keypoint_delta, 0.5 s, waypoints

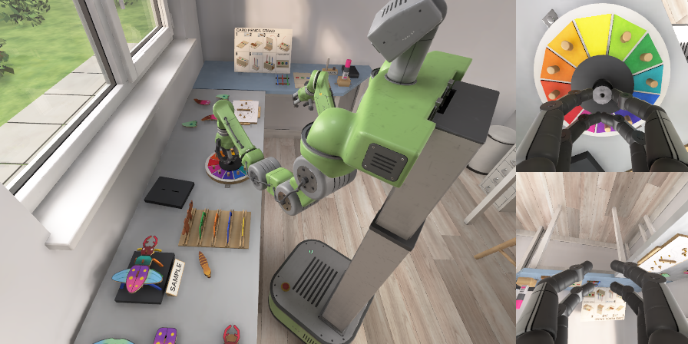R 235 693 1243, -15 76 63, -97 0 -22, 25, tips 18 -21 146, 18 20 146, -18 20 146, -18 -20 147. L -126 786 884, 0 100 -1, 76 0 -65, 19, tips 19 17 145, 18 -18 145, -18 -5 141, -18 4 141. Base. Camera 840, 1 70 72, 100 -2 0

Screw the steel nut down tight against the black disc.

R500500500504500501496500499t500500500i500501500m500500500r500500500 L495500518463500504536500499t500469483i500544472m500529481r500472482
